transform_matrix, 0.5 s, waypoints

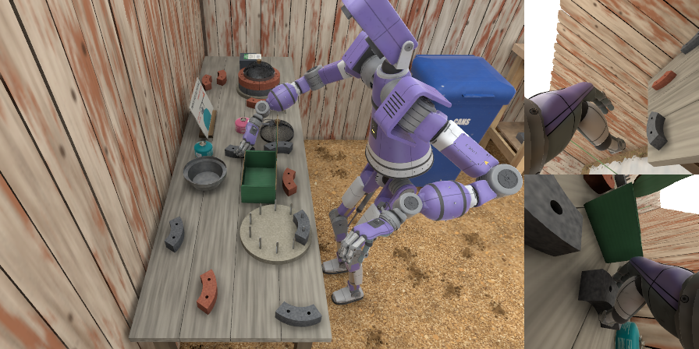R 536 -294 30, 62 -5 -78, 13 99 5, 53, tips 15 13 125, 21 81 125, 4 81 126, -13 81 122. L 301 498 219, 45 42 -79, -84 -10 -53, 61, tips 15 -9 124, 21 -85 126, 4 -85 125, -12 -85 122. Base. Camera 674 1072 1109, -13 -73 -67, -99 17 1
right matrix: -0.770 0.135 0.624 0.536 0.136 0.990 -0.046 -0.294 -0.624 0.050 -0.780 0.030; gripper: 0.053; thumb: 0.015 0.013 0.125; index: 0.021 0.081 0.125; middle: 0.004 0.081 0.126; ring: -0.013 0.081 0.122
left matrix: 0.300 -0.841 0.449 0.301 -0.902 -0.098 0.420 0.498 -0.309 -0.531 -0.789 0.219; gripper: 0.061; thumb: 0.015 -0.009 0.124; index: 0.021 -0.085 0.126; middle: 0.004 -0.085 0.125; ring: -0.012 -0.085 0.122
base: 0.000 0.000 0.000

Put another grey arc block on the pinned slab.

right matrix: -0.769 0.136 0.625 0.537 0.136 0.990 -0.048 -0.294 -0.625 0.048 -0.779 0.016; gripper: 0.027; thumb: 0.015 0.024 0.124; index: 0.021 0.071 0.125; middle: 0.004 0.073 0.126; ring: -0.013 0.069 0.122
left matrix: 0.300 -0.841 0.450 0.301 -0.902 -0.097 0.420 0.498 -0.309 -0.532 -0.788 0.220; gripper: 0.062; thumb: 0.015 -0.008 0.124; index: 0.021 -0.085 0.125
